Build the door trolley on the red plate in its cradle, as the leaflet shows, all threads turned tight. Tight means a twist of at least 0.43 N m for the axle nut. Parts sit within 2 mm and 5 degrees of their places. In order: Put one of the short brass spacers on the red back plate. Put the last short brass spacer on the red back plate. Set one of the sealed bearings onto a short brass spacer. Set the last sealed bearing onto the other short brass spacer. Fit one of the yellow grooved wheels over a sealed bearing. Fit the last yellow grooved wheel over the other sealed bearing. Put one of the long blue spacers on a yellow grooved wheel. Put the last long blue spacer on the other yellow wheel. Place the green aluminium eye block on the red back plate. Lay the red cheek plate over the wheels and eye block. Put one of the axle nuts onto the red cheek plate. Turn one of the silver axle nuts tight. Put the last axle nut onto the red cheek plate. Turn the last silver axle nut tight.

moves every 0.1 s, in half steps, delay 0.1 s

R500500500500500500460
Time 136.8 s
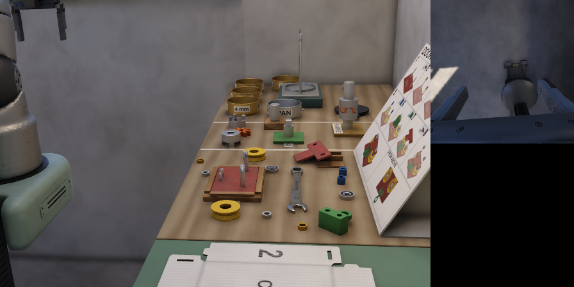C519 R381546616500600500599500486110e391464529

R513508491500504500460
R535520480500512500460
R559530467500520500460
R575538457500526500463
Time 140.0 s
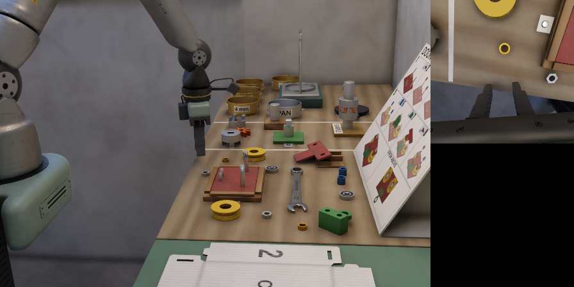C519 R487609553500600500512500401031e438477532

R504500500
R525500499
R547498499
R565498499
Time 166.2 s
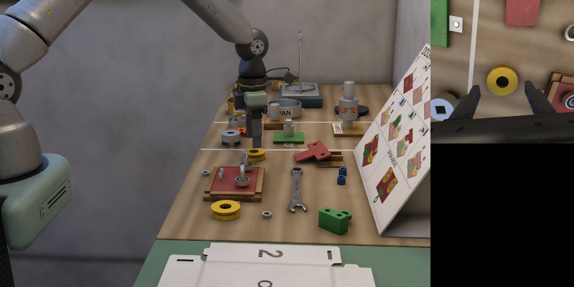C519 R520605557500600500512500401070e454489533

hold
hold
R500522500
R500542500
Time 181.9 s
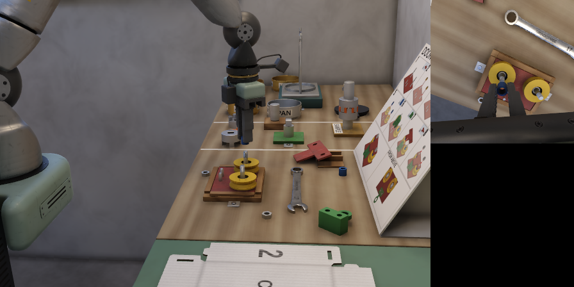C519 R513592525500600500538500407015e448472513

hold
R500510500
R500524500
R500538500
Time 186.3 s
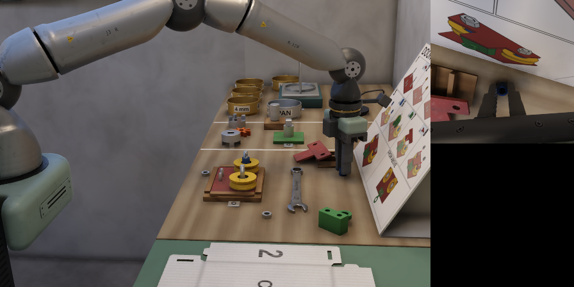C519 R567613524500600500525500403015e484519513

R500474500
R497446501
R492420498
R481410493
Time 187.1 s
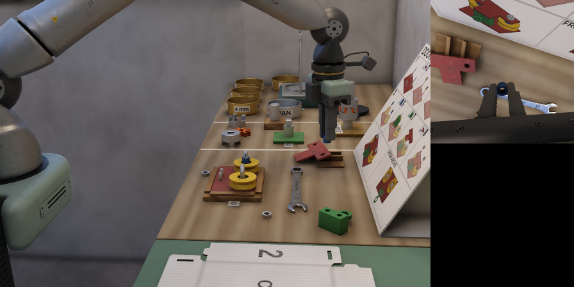C519 R554591520501600500525500403015e474497513

R402502464
R402504464
R402504464
R403504465
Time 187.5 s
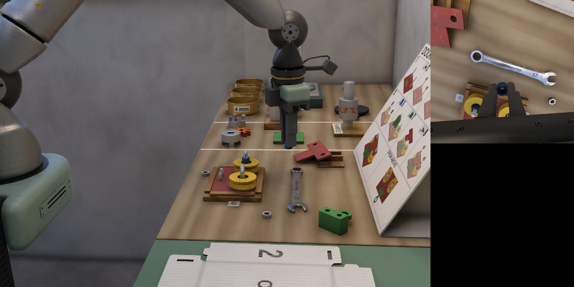C519 R532592512501600500525500403015e461480510

R410502466
R419502470
R439502478
R462502486
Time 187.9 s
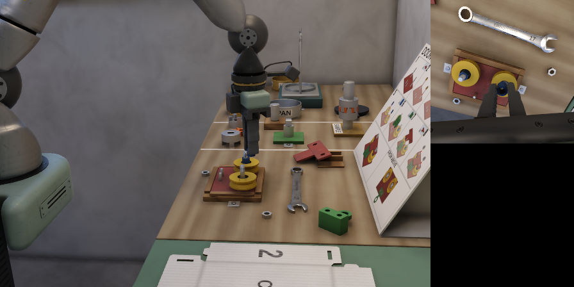C519 R513592505501600500525500403015e450470506

R484500492
R496500498
hold
hold
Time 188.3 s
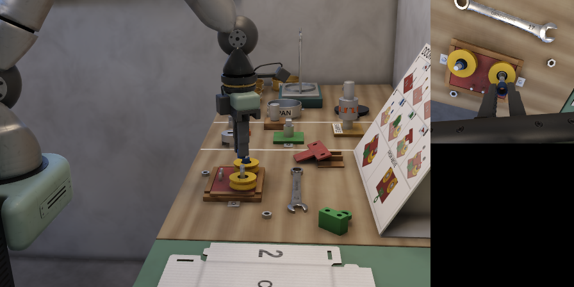C519 R510593504500600500525500403015e448468505

R500512500
R500524500
R502538501
R502544501
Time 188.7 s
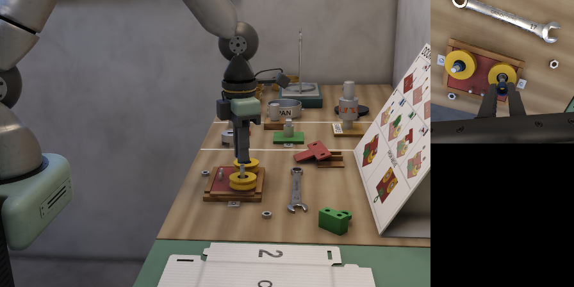C519 R510596504500600500525500403015e449469505

R500542500
R500534500
R500520500
hold
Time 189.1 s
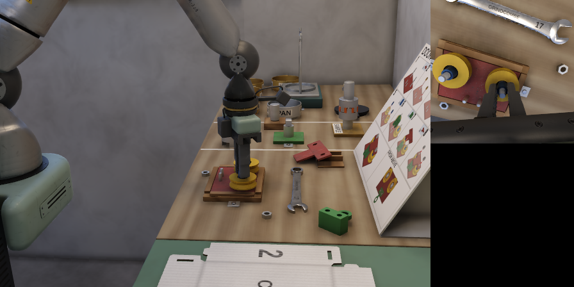C519 R510605504500600500525500403015e455474506

hold
R500502500500500500511
hold
hold
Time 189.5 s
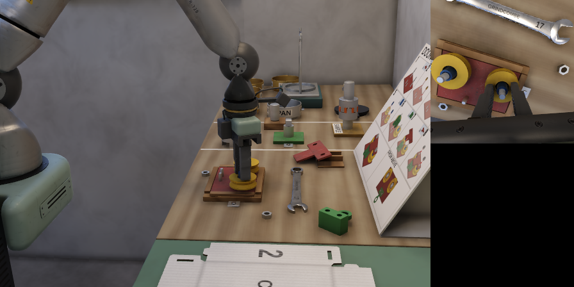C519 R510605504500600500525500403026e455474507

hold
R500484500
R500460500
R505448494500514500500
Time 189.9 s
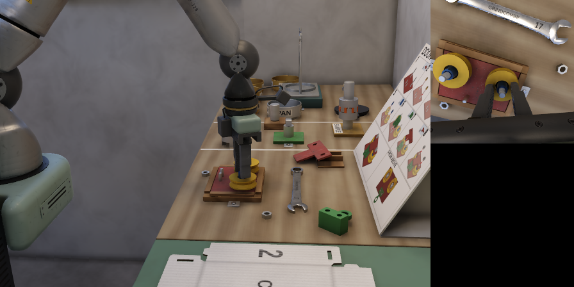C519 R510602504500600500525500403026e455473506

R519450480500540500500
R532466467500564500536
R542486456500582500500
R546500449500594500500
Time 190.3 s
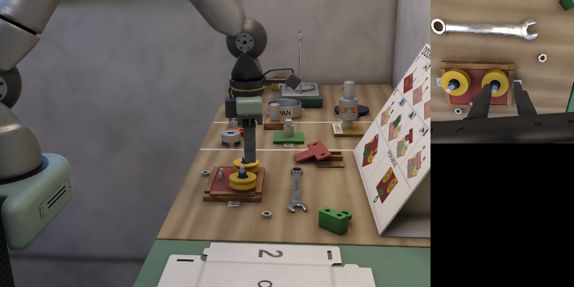C519 R515593499500600500490500401050e451470506

R547504447500596500500
R546504449500596500500
R548504448500596500500
R548504448500596500500e538544517
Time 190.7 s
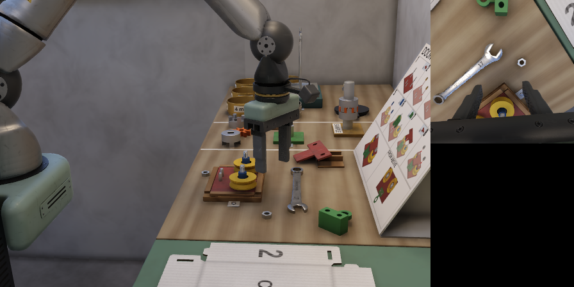C519 R525594487500600500426500433062e458477509

R547504447500596500500
R546504449500596500500
R546504449498596499500
R548504450498596499500
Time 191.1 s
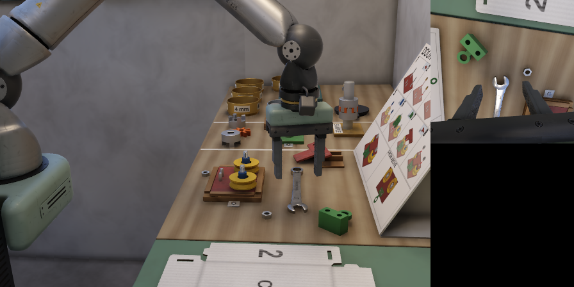C519 R536595476499600500400499501062e467487512

R548504450501596498500
R542508452501590498500
R533518461500578500500
R524526474498552499500
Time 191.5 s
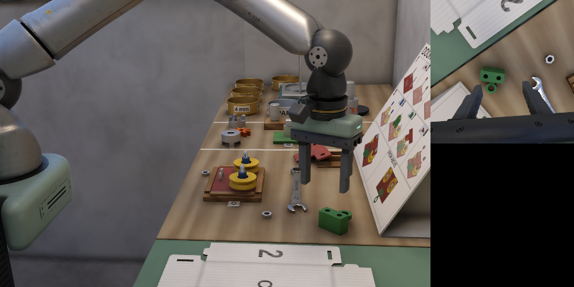C519 R546596465500600500424500565062e476498510

R513528487498522499500
R504522496
R501512498
R500502500501500498500
